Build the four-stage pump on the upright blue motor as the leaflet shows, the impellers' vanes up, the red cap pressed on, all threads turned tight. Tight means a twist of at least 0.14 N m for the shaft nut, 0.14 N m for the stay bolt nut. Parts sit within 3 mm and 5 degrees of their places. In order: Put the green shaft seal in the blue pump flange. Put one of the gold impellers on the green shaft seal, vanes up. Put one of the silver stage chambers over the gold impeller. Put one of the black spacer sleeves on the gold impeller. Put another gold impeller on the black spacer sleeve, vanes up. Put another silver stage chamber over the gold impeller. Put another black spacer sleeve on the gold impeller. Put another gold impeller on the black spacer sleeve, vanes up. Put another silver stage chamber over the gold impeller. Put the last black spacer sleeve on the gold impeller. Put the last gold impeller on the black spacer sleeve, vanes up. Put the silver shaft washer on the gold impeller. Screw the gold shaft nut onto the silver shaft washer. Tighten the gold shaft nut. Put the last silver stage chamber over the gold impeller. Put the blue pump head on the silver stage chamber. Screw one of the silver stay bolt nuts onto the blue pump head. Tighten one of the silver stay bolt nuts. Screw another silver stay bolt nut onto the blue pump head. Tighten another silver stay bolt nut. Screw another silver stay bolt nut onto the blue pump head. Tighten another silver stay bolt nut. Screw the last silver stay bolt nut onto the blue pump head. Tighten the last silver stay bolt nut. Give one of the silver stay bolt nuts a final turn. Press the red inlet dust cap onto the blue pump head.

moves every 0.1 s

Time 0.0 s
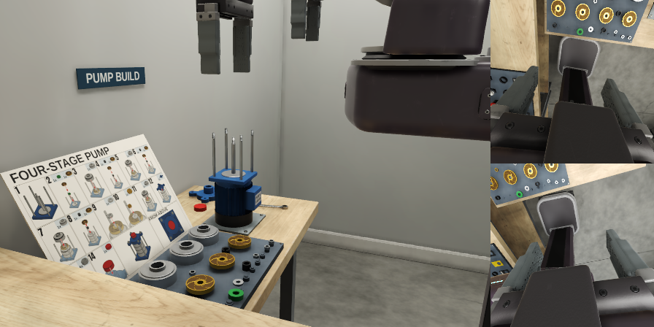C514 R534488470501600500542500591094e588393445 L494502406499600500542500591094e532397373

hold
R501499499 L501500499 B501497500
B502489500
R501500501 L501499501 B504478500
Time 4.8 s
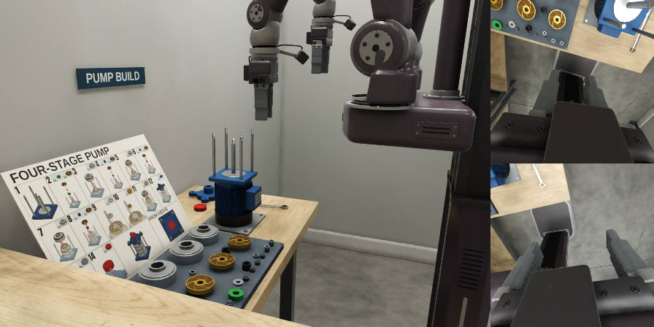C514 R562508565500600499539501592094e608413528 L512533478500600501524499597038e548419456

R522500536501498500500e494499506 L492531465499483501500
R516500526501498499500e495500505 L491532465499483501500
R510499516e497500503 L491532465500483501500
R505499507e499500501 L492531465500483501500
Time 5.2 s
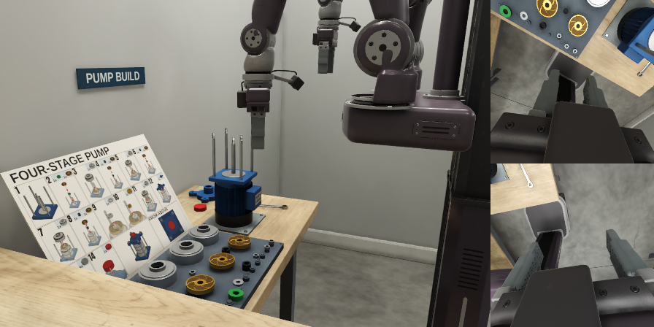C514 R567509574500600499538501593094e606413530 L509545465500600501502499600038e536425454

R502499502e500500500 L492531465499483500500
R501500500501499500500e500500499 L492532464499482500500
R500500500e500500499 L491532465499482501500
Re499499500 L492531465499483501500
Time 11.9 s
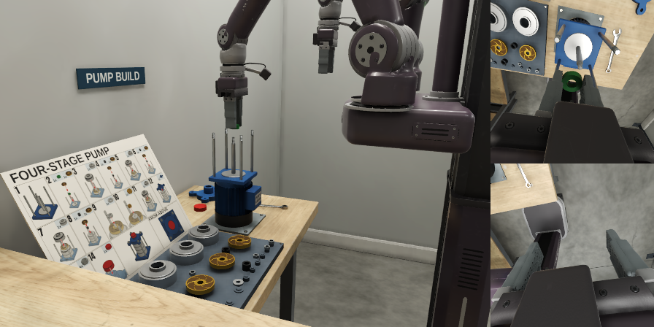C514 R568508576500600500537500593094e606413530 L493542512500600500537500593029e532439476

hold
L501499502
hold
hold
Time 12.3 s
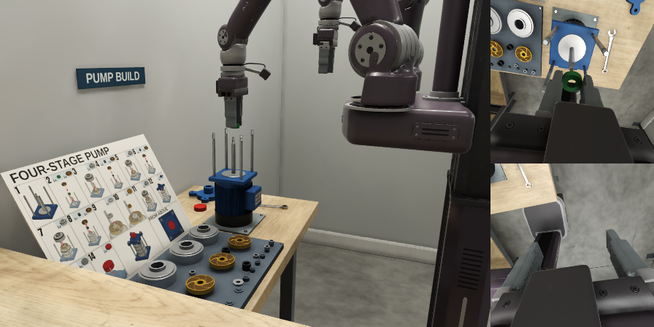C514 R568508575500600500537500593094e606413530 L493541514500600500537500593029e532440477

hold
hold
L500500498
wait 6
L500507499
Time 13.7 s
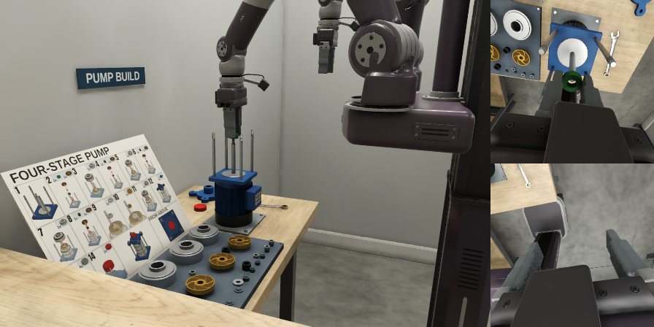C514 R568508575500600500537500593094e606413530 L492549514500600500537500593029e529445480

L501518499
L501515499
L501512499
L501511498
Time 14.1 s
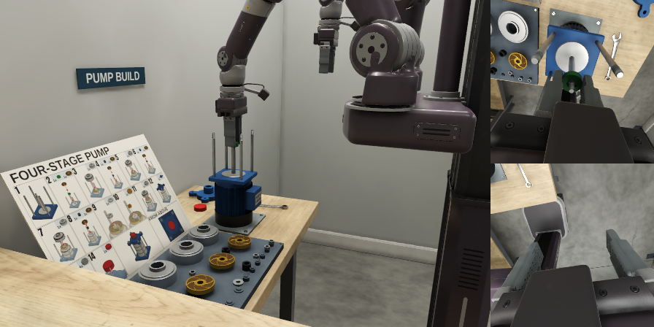C514 R568508575500600500537500593094e606413530 L492555514500600501537499593029e527448481

hold
hold
hold
L500500499500500500500
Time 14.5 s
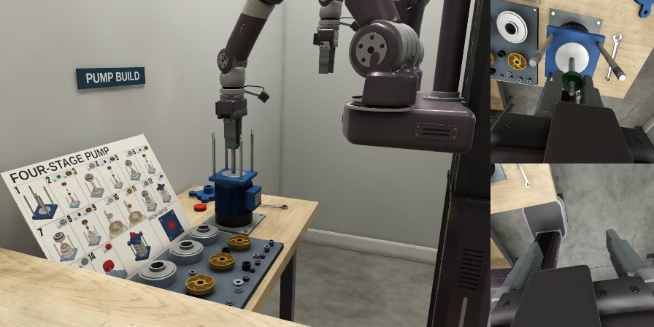C514 R568508575500600500537500593094e606413530 L492556514500600501537499593029e527448481

hold
hold
hold
L500499499
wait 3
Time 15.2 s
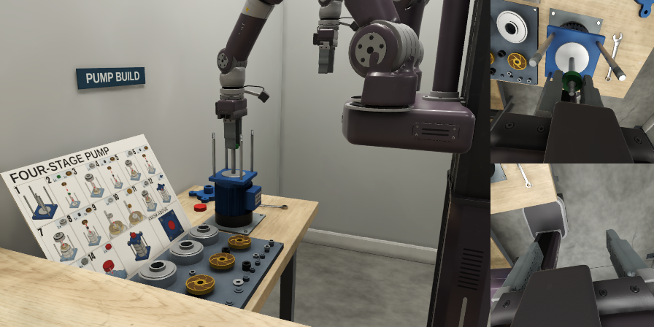C514 R568508575500600500537500593094e606413530 L492556514500600501537499593029e527448481

L500499499500500500510
L500499499500500500507
hold
L501496499
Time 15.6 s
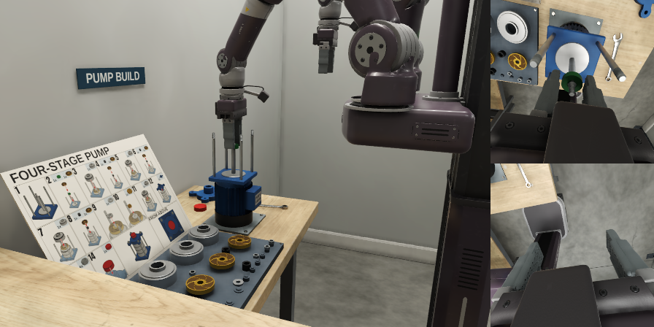C514 R568508575500600500537500593094e606413530 L492556514500600501537499593036e527448481

L501490499500501500500
L501485499500506500500
L501481499500513500500
L500480500500517500500
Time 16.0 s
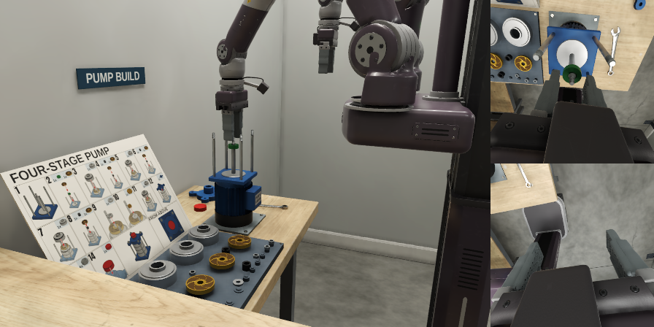C514 R568508575500600500537500593094e606413530 L492549514500600501549500587036e529445480

L498481502500518500500
L495480504500516501500
L494479505502514502500
L496483504505509506500
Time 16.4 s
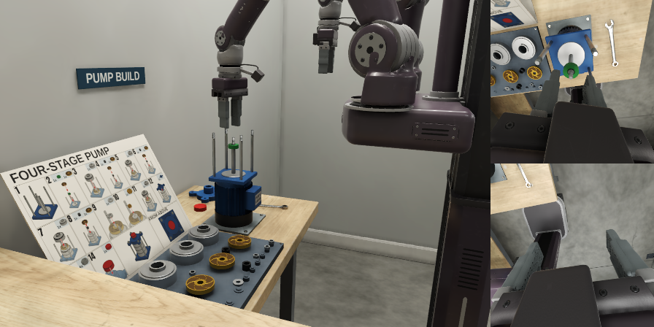C514 R568508576500600500537500593094e606413530 L490541516497600503567500574036e530441478

L499490501509504510500
L501495499512501512500
L501497498513500513500
L501498498513499513500
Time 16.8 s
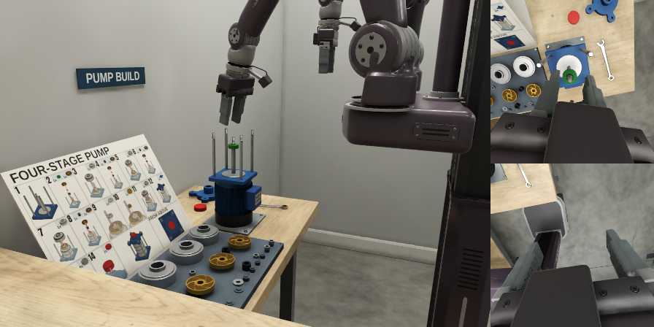C514 R568508575500600500537500593094e606413530 L490539516480596520569500572036e537436472

L501498498513500513500
L501497499513500514500
L501497498512500514500
L501497498512500513500
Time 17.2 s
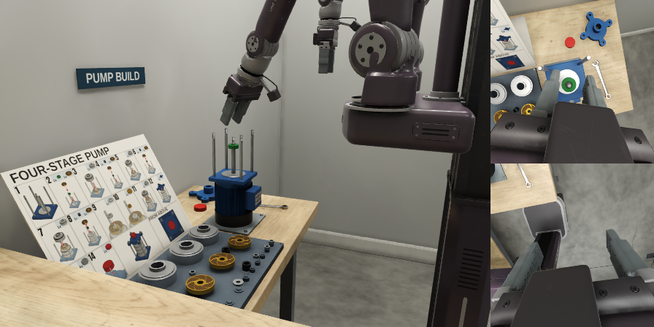C514 R568508575500600500537500593094e606413530 L490538516461585537569500572036e542434467

L501498498513500513500
L501498499513500513500
L501498499513500513500
L501498498513500513500e498510502
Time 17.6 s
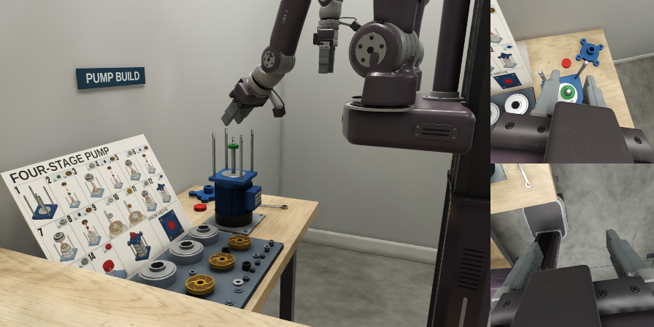C514 R568508575500600500537500593094e606413530 L491538516447567551569500572036e544437465

L501498498513499514500
L500498498510496512500
L500499498506491507500
L500502499503487504500
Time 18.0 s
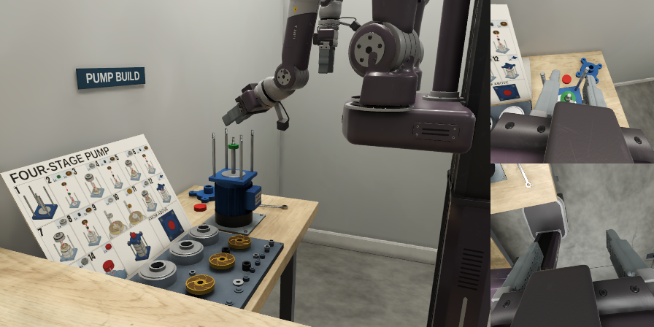C514 R568508575500600500537500593094e606413530 L491537515433552553562500578036e544442468

L500506499501484502500
L500510499500483500500
L500511499500484500500
L500510498500488500500
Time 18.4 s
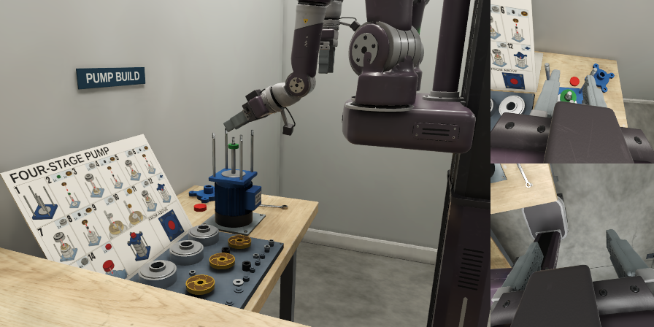C514 R568508575500600500537500593094e606413530 L491542515422552536542500591036e546446476

L501507498500492500500
L501503498500496500500
hold
hold
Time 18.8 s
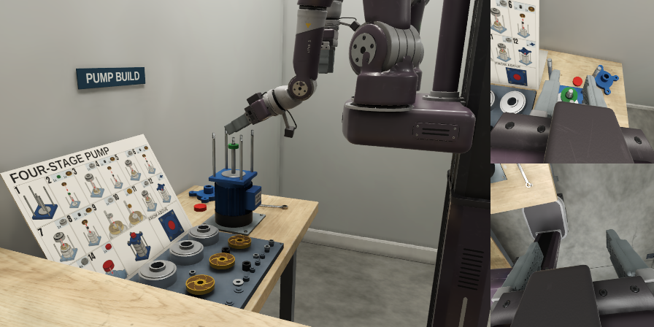C514 R568508575500600500537500593094e606413530 L491543515421552532538500593036e547448479

L500500500500500500484
hold
hold
L501503500
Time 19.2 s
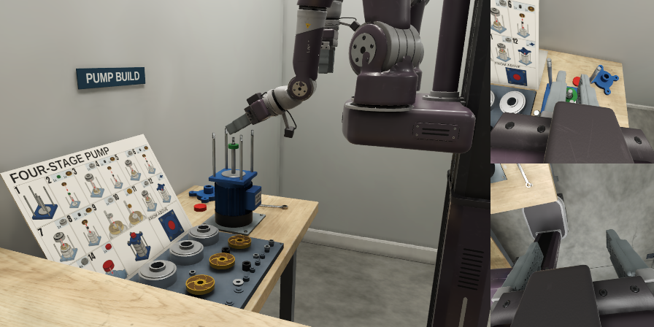C514 R568508575500600500537500593094e606413530 L491543515421552532537500593020e547448480

L501510500
L501516500
L501519500
L501519500
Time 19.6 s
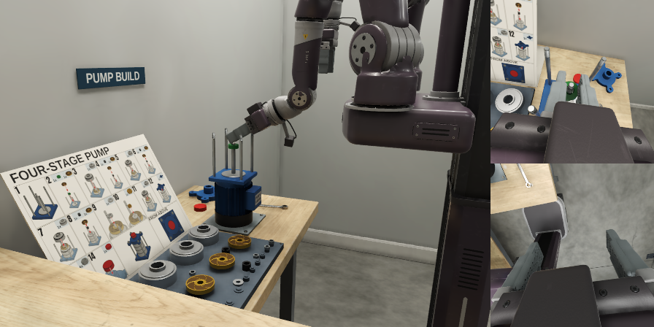C514 R568508575500600500537500593094e606413530 L491551516421552532537500593020e545453483

L501518499
L501522497
L500530497
L500533497
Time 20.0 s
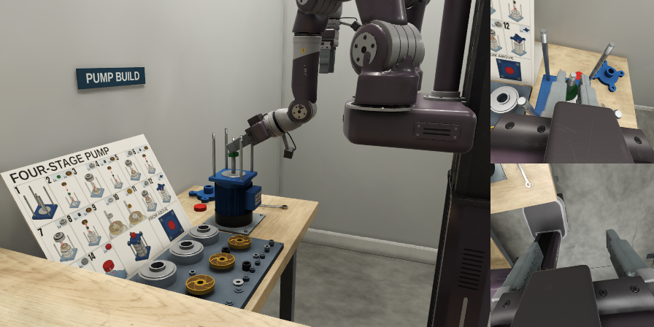C514 R568508575500600500537500593094e606413530 L491559516420550533537500593020e544461487

L501534497
L501530497
L500525497
L500520496499500498500
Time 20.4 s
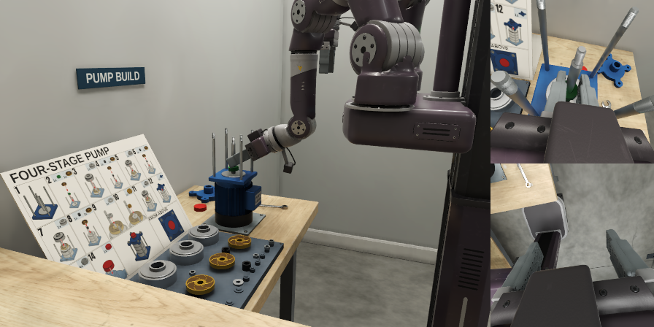C514 R568508575500600500537500593094e606413530 L491568516420550533537500593020e542471490

L501516497
L501513497
hold
hold
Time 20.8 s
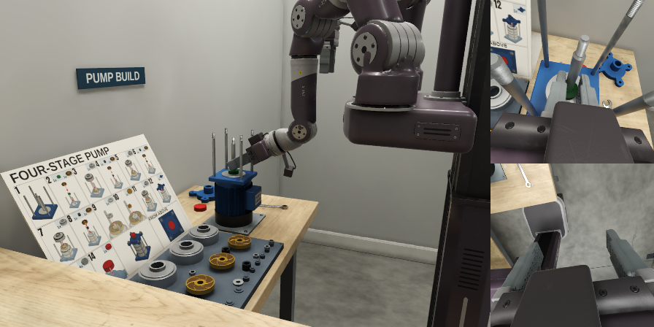C514 R569508575500600500537500593094e606413530 L491570516419549533537499593020e542473491

hold
L499508497498500497510
L500501497
L500490497
L499469499
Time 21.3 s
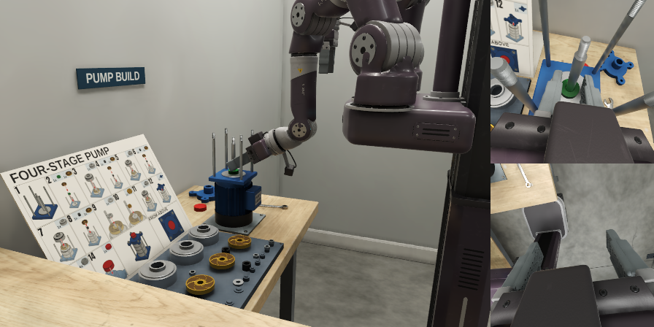C514 R568508575500600500537500593094e606413530 L491569515420551532538500593030e542471490

L500451499
L501444498500501500500
L500445499500503500500
L498457499500509500500
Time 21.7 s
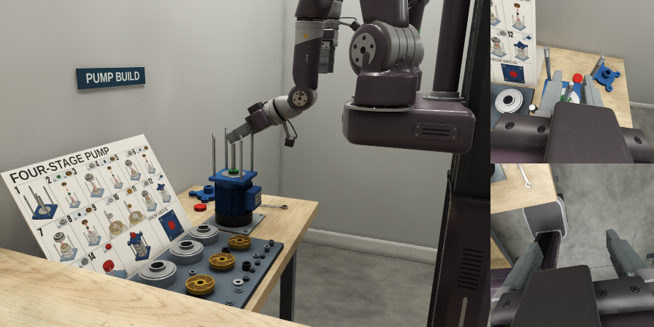C514 R568508575500600500537500593094e606413530 L492550515421551533539500592030e546450481

L498471500500515500500
L499483500500517500500
L500489500500518500500
L501494499498515497500
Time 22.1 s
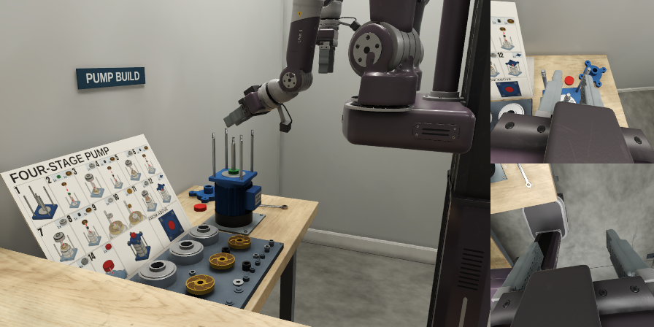C514 R568508575500600500537500593094e606413530 L491538515432552552561500580030e545443470

L500497499496511494500
Re500501500 L500500498492506491500e495485494
L500501496489502488500
L501501494488499486500
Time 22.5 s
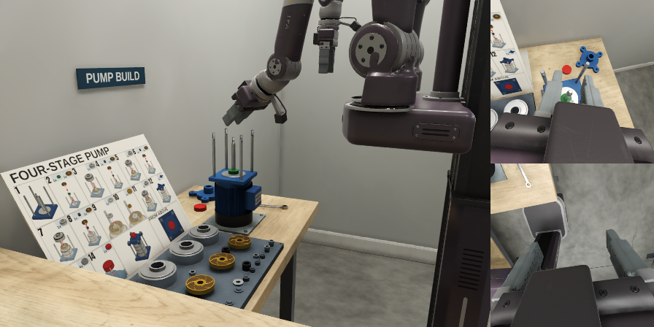C514 R568508575500600500537500593094e606413530 L491538515443563553569500573030e543437466

L501500491487498486500
L502501487487498487500
L503501484488497486500
L503501482488496486500
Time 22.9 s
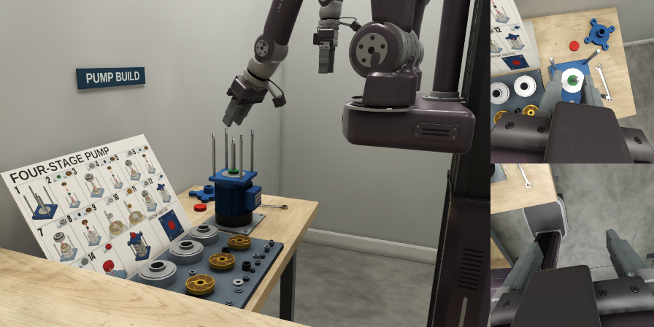C514 R568508575500600500537500593094e606413530 L492538510459584536566500575030e543432464

L503502479488496486500
L504502476488496486500
L504501473489495486500
L504502471489494486500
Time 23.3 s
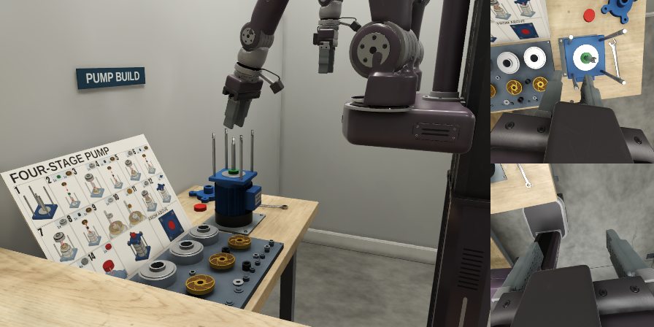C514 R568508575500600500537500593094e606413530 L493539501474594521562500579030e541430463

L505502469489493486500
L506502467490492486500
L506503466491491487500
L505510467494488490500
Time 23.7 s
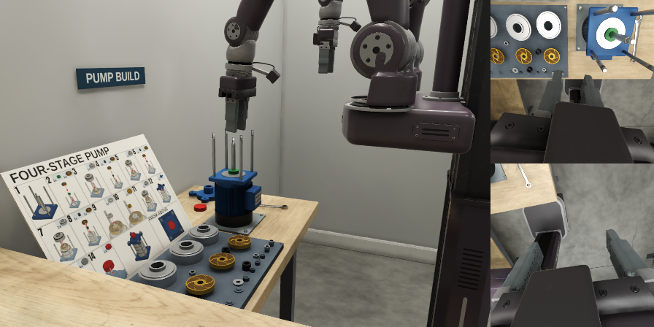C514 R568508575500600500537500593094e606413530 L496540486495600504551500586030e537430461

L504517471497485495500
L504524477498483498500
L503529483499482499500
L502535487499482500500
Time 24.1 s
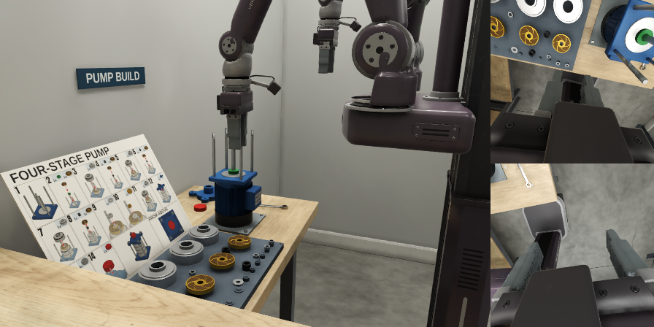C514 R568508575500600500537500593094e606413530 L497548477500600500532500595030e530434460

L502541488499482501500
L503547488500484501500
L502552489500487501500
L502555490500492501500
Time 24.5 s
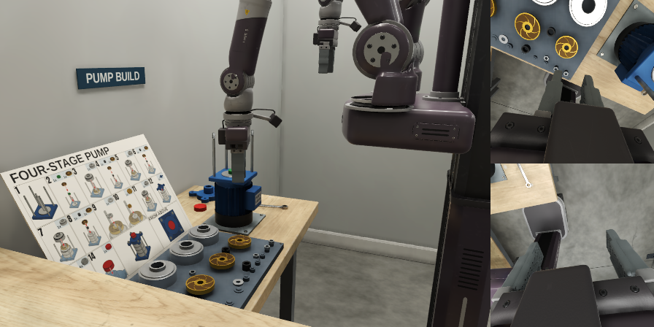C514 R568508575500600500537500593094e606413530 L497570471500600500506500600030e519448463

L502554491500496501500
L502550492
Re500500501 L502543494e487540500
Re500500501 L502531496e496530498
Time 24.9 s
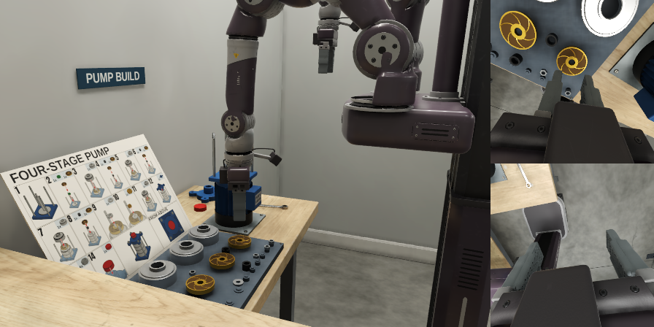C514 R568508575500600500537500593094e606413530 L498592468501600500502500600030e510467464

L501519497e498519499
Le498509500
L500501500
L500499500
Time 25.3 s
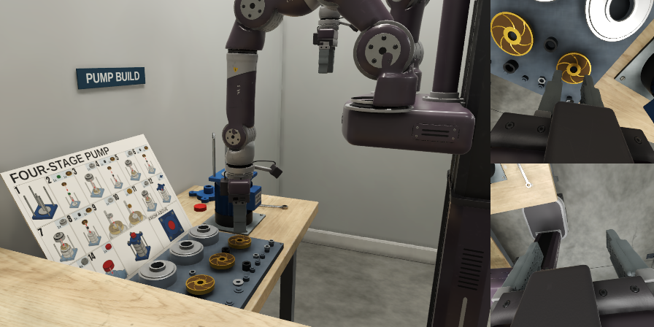C514 R568508575500600500537500593094e606414530 L498597468500600500502500600030e510471464

hold
L500500500500500500538
Re500499500 L500504500e501506499
Re500499501 L500509501e502511499
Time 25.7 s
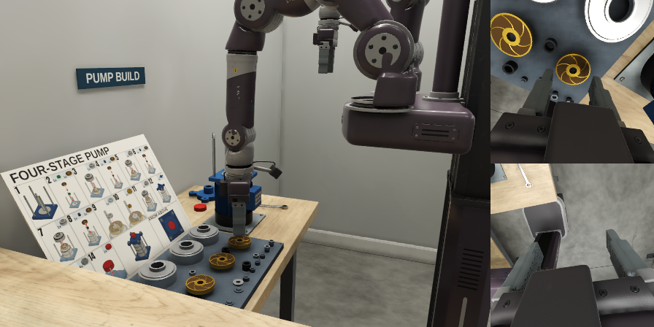C514 R568508575500600500537500593094e606414530 L498598468500600500502500600067e510472464

Re500499500 L501513501e502515500
L501515501
L500515500
L500512499
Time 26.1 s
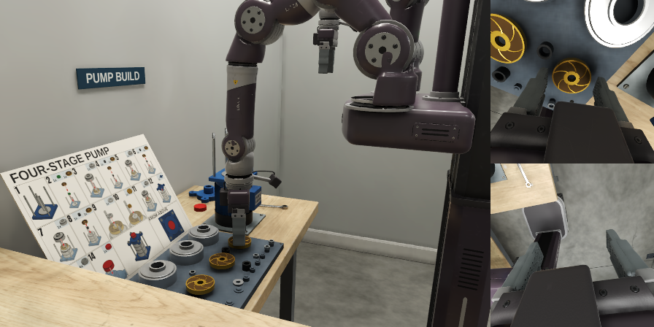C514 R568508575500600500537500593094e606413530 L498605468500600500502500600068e510479464

L501506499
hold
hold
hold
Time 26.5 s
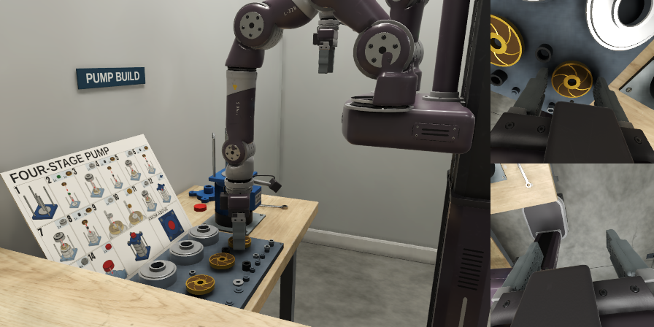C514 R568508575500600500537500593094e606413530 L498606468500600500502500600068e509481464

L500499500501500500485
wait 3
L501500499500500500495
hold
hold
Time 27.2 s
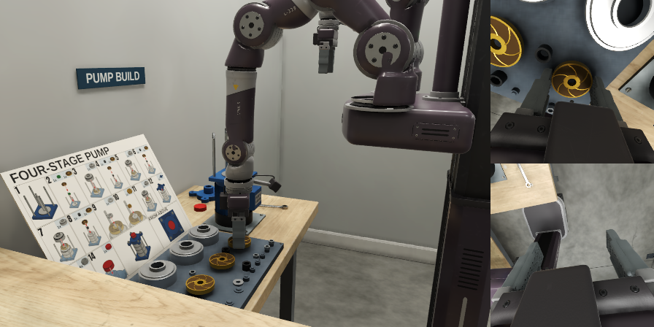C514 R568508575500600500537500593094e606413530 L498606468500600500502500600057e509481464

L501492500
L501482500
L500468503500502500500
L500457506500504500500
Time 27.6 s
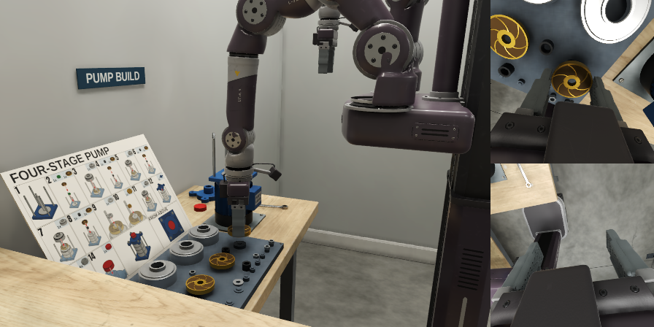C514 R568508575500600500537500593094e606413530 L498597469500600500504500600057e511474464

L500450510500505500500
L499448512500506499500
L498448513500507499500
L499448514500507499500
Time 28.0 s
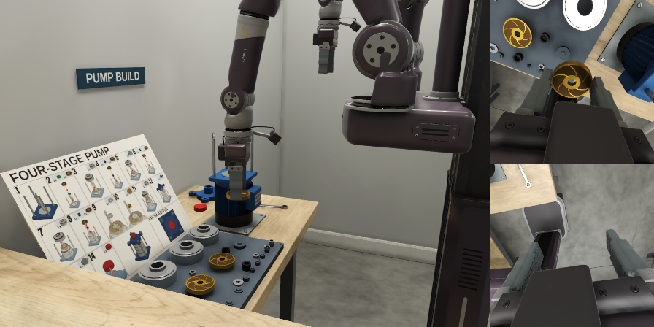C514 R568508575500600500537500593094e606413530 L497575474500600500513500599057e519455464

L499448514500507499500
L499448514500506499500
L499448515500506500500
L499450518500507500500
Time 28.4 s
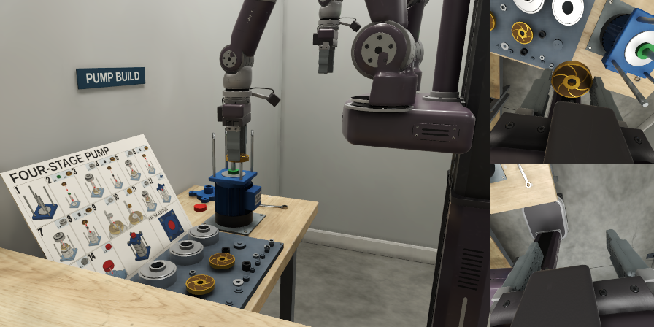C514 R568508575500600500537500593094e606413530 L496553480499600500522500597057e530440462

L497459528500507499500
L496469538500507499500
L495482547500507499500
L495492551501507500500
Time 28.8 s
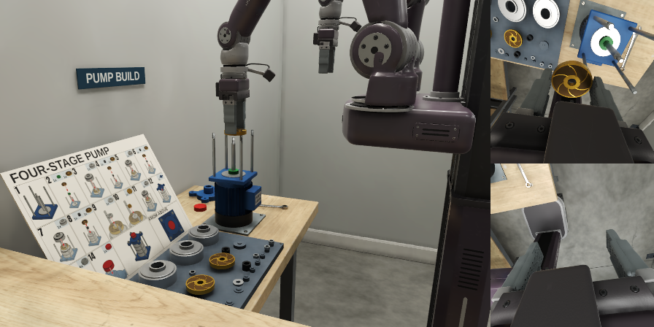C514 R568508575500600500537500593094e606413530 L494542497500600499532501595057e534435467

L495498548501505500500
L496499541501504500500
L498499529
L499498517
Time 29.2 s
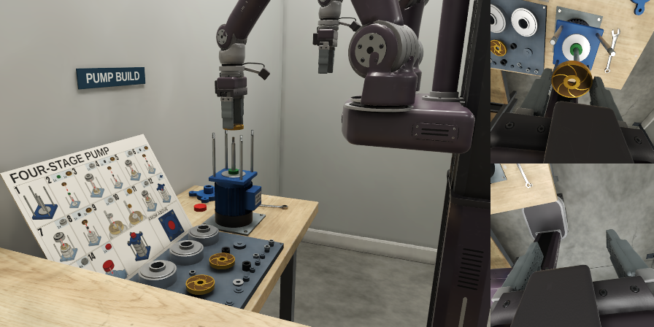C514 R568508576500600500537500593094e606413530 L493541512500600499537501593057e532440476

R501499498 L500499507
L500499502
hold
hold
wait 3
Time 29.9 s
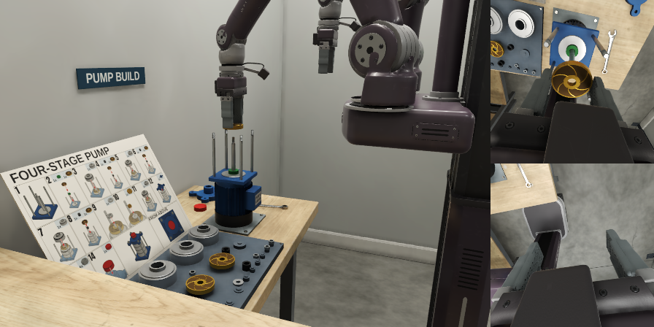C514 R568508575500600500537500593094e606413530 L492541514500600500537500593057e531441477

L501507498
L501515498
L500520499
L501521499
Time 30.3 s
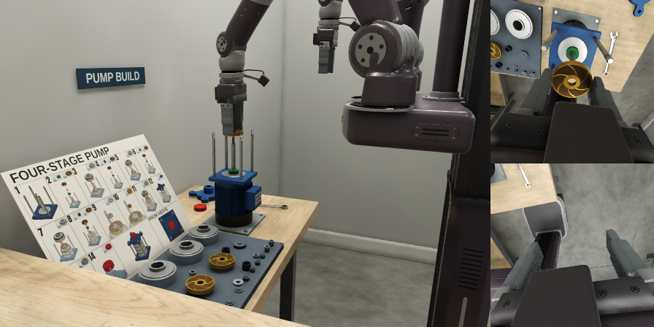C514 R568508575500600500537500593094e606413530 L492547514501600500537500593057e530444479

L501517499
L501512499
L501515499
L501523499
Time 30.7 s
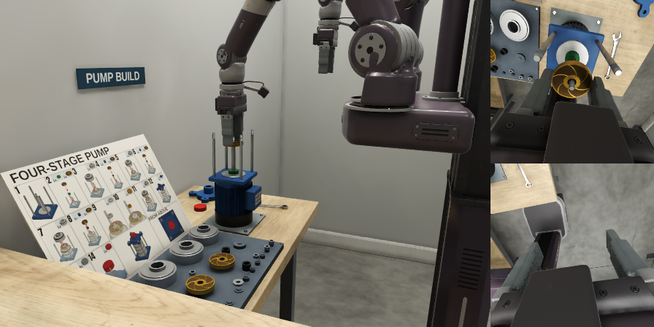C514 R568508575500600500537500593094e606413530 L493555514500600500537500593057e528448481

L500531499
L500533499
L501526499
L501516498
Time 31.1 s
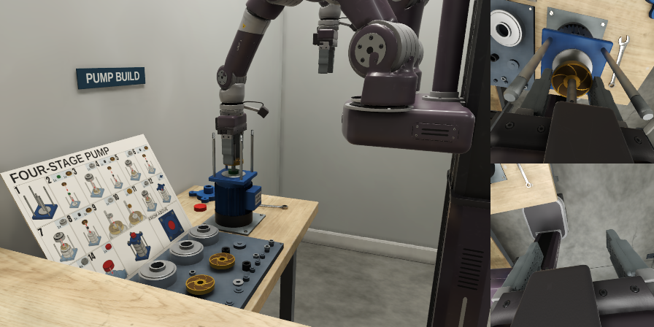C514 R568508575500600500537500593094e606413530 L492568514501600500537500593057e524456484

L501506498
hold
L500499499
hold
L500499499500500500510
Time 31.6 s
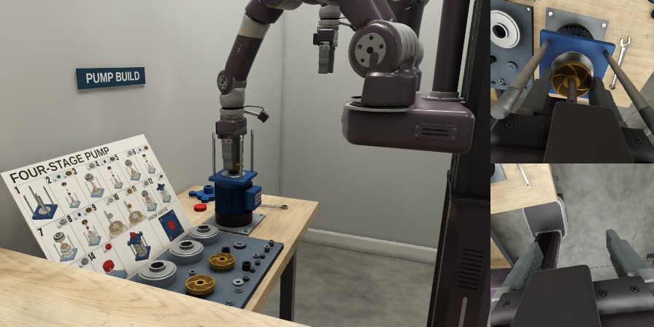C514 R568508575500600500537500593094e606413530 L492570514500600500537500593057e523458485

L501499499500500500509
hold
hold
L500498499
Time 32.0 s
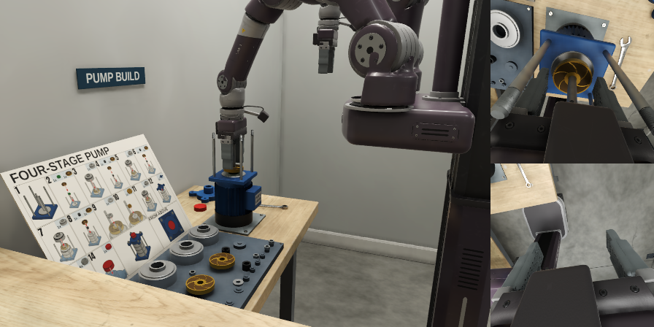C514 R568508575500600500537500593094e606413530 L493570514501600500537500593066e523458485

L500491499
L500482499
L501468499
L501457499
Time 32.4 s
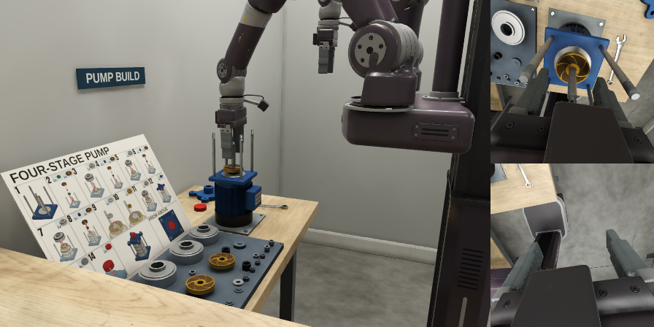C514 R568508575500600500537500593094e606413530 L492560514500600500537500593066e525452483

L501451499
L499453497500500500500
L492465483
L484479467
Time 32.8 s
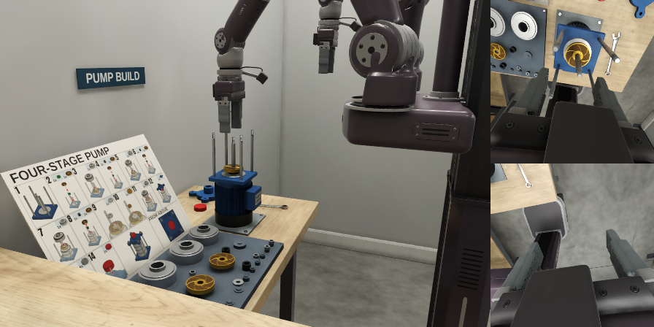C514 R568508575500600500537500593094e606413530 L491544511500600501537500593066e530441476

L478491456
L476500452
L478513454
L481525459
